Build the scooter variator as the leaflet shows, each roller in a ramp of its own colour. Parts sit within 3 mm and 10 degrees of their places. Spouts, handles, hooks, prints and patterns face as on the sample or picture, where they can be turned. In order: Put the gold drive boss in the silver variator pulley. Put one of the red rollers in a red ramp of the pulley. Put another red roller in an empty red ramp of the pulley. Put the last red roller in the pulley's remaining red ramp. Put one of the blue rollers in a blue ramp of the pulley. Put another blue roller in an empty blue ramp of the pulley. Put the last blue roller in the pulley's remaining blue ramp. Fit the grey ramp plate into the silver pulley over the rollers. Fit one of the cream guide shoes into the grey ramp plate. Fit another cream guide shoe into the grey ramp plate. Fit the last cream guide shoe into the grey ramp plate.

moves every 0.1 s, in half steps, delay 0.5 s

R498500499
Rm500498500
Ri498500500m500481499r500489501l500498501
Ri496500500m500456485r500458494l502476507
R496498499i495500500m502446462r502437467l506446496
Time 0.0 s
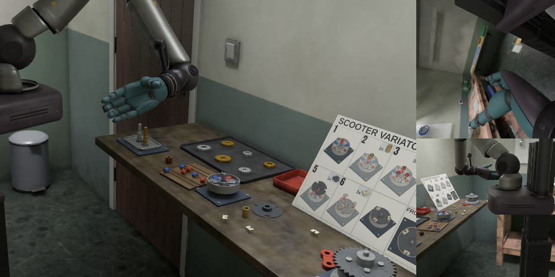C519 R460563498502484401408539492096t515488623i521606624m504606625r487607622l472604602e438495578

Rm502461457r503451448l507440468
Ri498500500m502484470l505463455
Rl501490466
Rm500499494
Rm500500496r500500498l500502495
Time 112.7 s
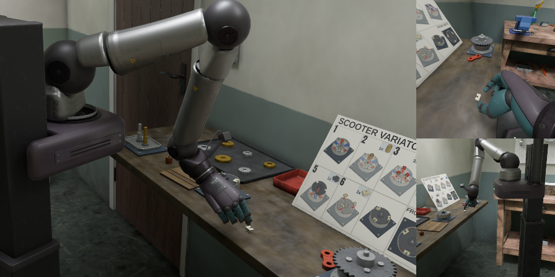C519 R528643516547584526548500412017t515525624i515569625m506544574r490540566l479539560e507522494

R506504500499502502500
R516512502
R525524503
R526532504
R518532503
R510528502
R503518499
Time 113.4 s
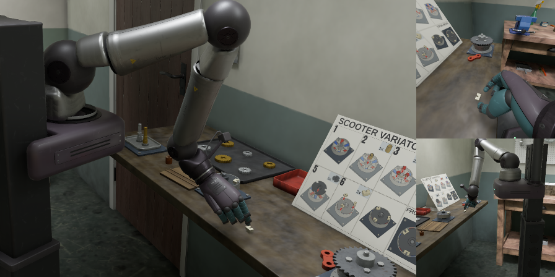C519 R528643517547585526548500412017t515525624i515569625m506544574r490540566l479539560e507523495

hold
R498504499
hold
hold
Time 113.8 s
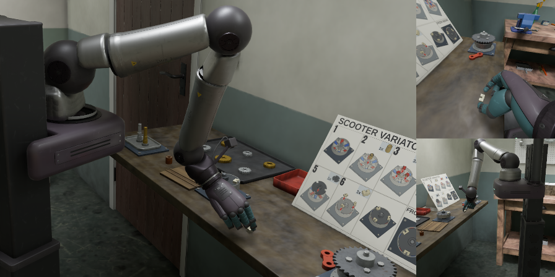C519 R532648517546585525547500412017t515525624i515569625m506544574r490540566l479539560e508526495

hold
Rt500504500i500496500
hold
Rt500504500i500496500
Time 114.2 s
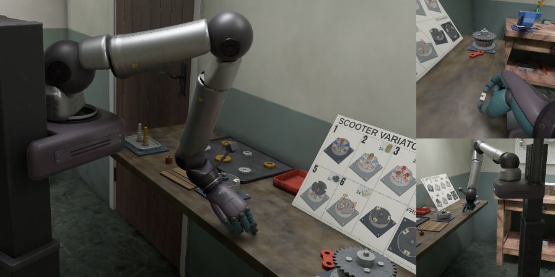C519 R533650517546585525547500412017t515525624i515569625m506544574r490540566l479539560e509528496

Rt500503500i500496500
Rt500503500i500496500
Rt500503500i501496500
Rt500499500i500499500
Rt501504499i501495499m500500499r500501499l500500499
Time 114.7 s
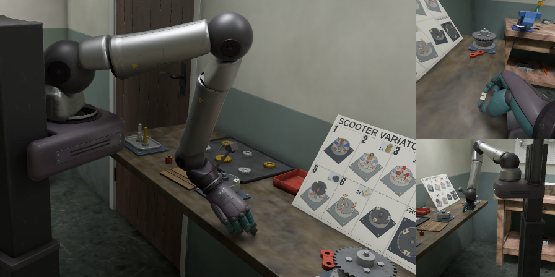C519 R533650517546585525547500412013t515528624i515566625m506544574r490540566l479539560e509529496

Rt501510497i501490497m500500497r500500497l500500497
Rt501514496i502487495l501500497
R498496499m500500497r500500497
R498486499t501514496i502488496m500500497r500500497l501501498
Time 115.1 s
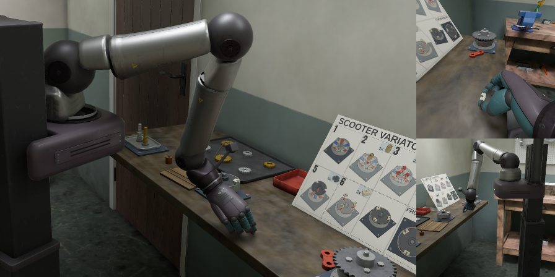C519 R533650517546585525547500412008t515530624i515563625m506544574r490540566l479539560e509528496

R498470499500498500500m500500497r500500497l500500498
R497450501500492500500m500500497r500500497l500500498e484450485
R498432506500482500500m500500497r500500497l500500498
R496414518500470500500
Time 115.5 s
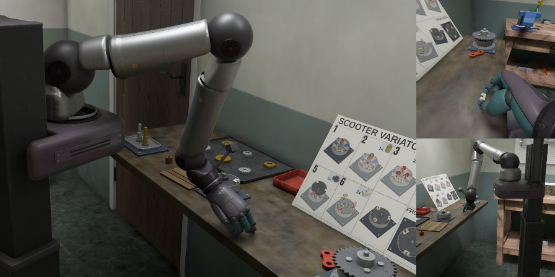C519 R533650517546585525547500412006t515531624i516561625m506544572r490540564l479539557e509528496

R491402535500462500500i502487496m500500497r499501498l500501498
R486404555500456500500
R480416571500452500500m500500497
R477434583500450500500m500501498r500501499l500501499
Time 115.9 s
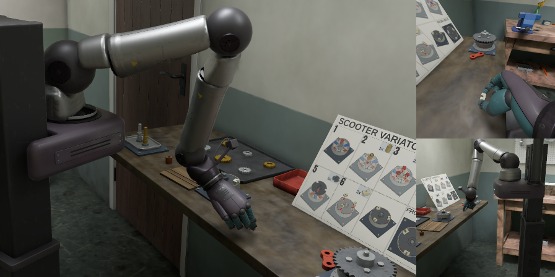C519 R533647517546585525548500412006t515532624i516561625m506544568r491540560l479539555e508525495

R476452593500450500500e472456513
R476466598500448500500
R475478600502448501500r500501499
R475486600503450499500
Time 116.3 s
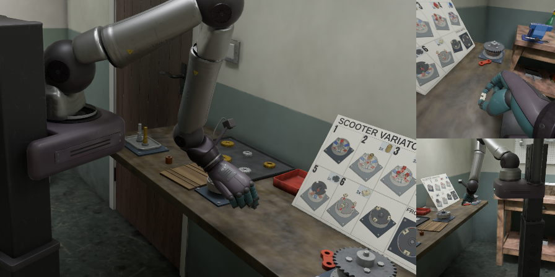C519 R532635521542585532560500420006t515532624i516561625m507544565r490540558l479540552e502510494

R475494602503450499500
R476500604501450498500
R475504606500450500500
R474510610500450500500
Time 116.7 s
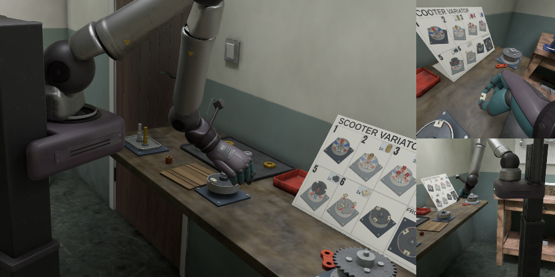C519 R528624537530585543581500442007t515532624i515561625m507545563r490541557l478541551e496501496

R474518610500450500500
R476530604502454501500
R479540590502460501500
R484544565502468501500
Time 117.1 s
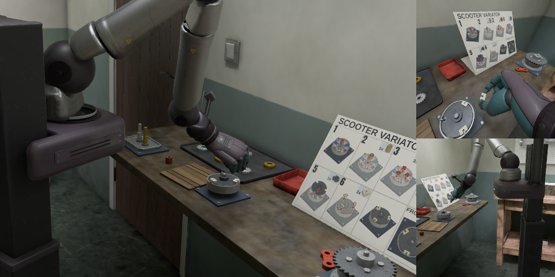C519 R524623553518585550594500466007t515532624i515561625m507545563r490542556l478541551e496501500

R490542539500478500500
R494528517
R496516505501494498500
R497504501
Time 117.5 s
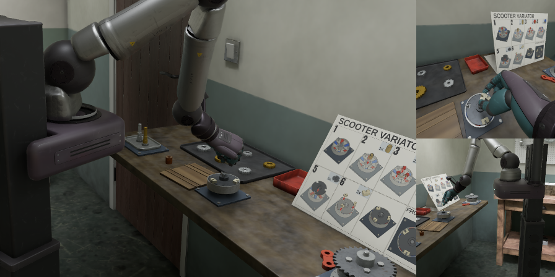C519 R520626570504585552600500492007t515532624i515561625m507545563r490542556l478541551e498504506

hold
hold
hold
hold
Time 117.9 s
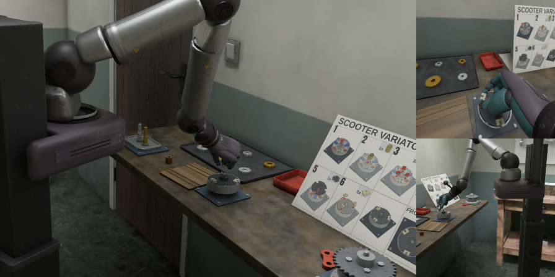C519 R518632579496585553600501507007t515532624i515561625m507545563r490542556l478541551e502511509

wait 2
R496510499498502499500
R496522499498504499500e511524511
R496530499e513532511
R496528499499504497500e514532507
hold
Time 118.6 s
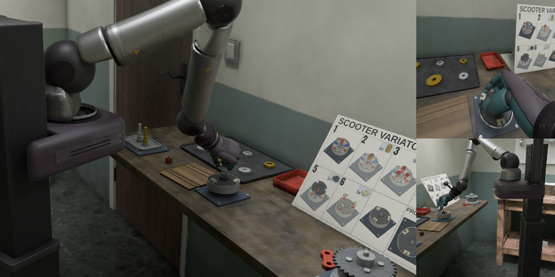C519 R518633579496585553600500508007t515532624i515561625m507545563r490542556l478541551e503512509

R499508497
R499502497500500500500
hold
R498500499
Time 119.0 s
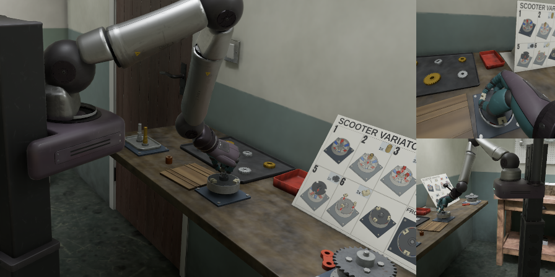C519 R518636579497585552600500506007t515532624i515561625m507545563r490542556l478541551e504515510

hold
Rt501510497i501490497r500501500
Rt500503499i500497499
Rt500499500i500501500r500499500
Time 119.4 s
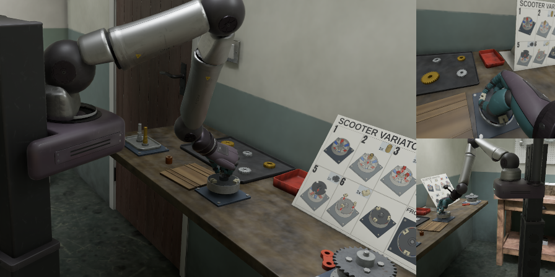C519 R518638579498585552600499506007t515532624i515561625m507545563r490542556l478541551e505518511

Rt500497500i500503500r500499500
hold
Rt500498500
hold
R499492497
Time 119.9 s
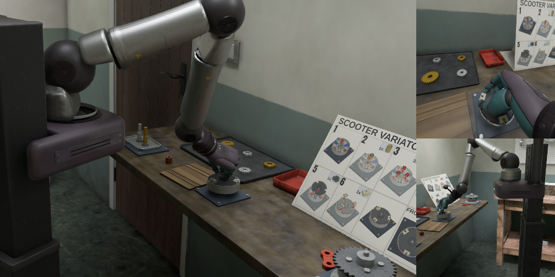C519 R517638579497585552600499506008t515531624i515562625m507545563r490543556l478542551e505518511

R499486497
R499482497i500501500m500500502r500499502l500499501
R496482499i500502500m500498506r500498503l500499504
R496486499t500499500m500499504r500499506l500499503
Rm500498505r500500504l501499505
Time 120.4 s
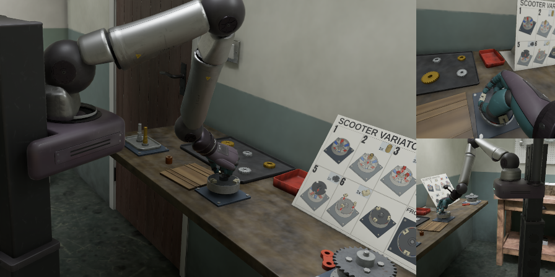C519 R517638579497585552600500506011t515529624i515564625m507545563r490542556l478541551e505518511

Rm500498504r500499503l501499504
Rm500499504r500500502l501499504
Rr500500502l500500502
Rt500499501m500501502r500500502
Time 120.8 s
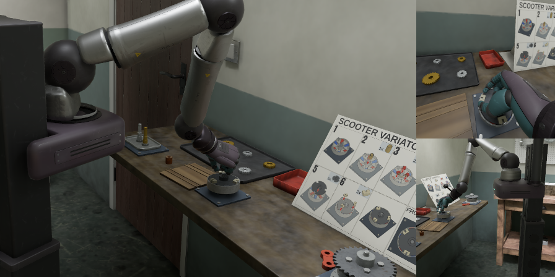C519 R518636579498585552600499506012t515528624i515565625m507545564r490541557l478541552e504516510

Rt500504501i500496500m499501503r500500502l500500501
hold
Rt500506500i500496500
Rt500506500i500495500
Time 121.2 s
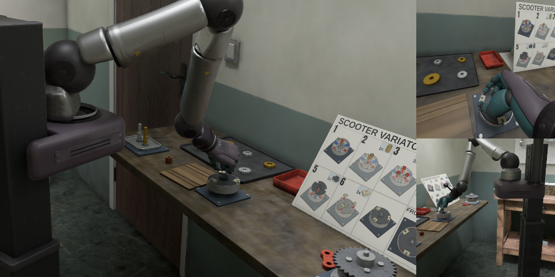C519 R517635579497585552600500506012t515527624i515567625m507542572r490540564l479539559e504515510

hold
Rt500502499i500498499
Rt500507498i501494498m500500498r500501499l500500499
R498504499t500503499i500498500m500500499r500501500
R498512499t501507498i501494499m500500498r500501499l500500498
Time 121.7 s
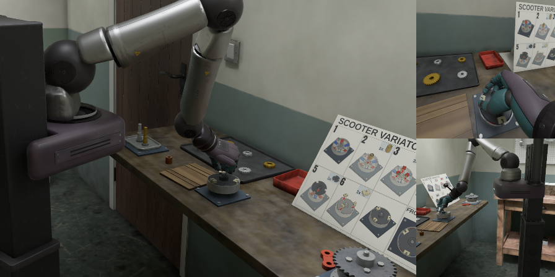C519 R517635579497585552600499506007t515531625i516563625m506543574r490540566l479539560e504515510

R498516499t501509497i501491497m500500497r500500497l501500497
R499518497t500496501i500502501m500500501r500500501l500500501
R499512497t499494502i499504502l500500502
Rt498493502
